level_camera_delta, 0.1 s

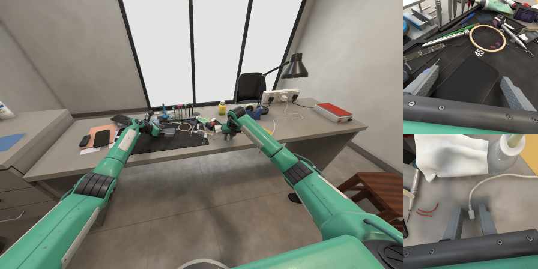R 166 551 644, -4 96 27, 99 0 15, 28. L -233 547 710, 62 57 54, 65 1 -76, 110. Camera 565, 0 63 78, 100 0 0

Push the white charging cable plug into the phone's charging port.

R500501500500500500472 L497501499498500500460
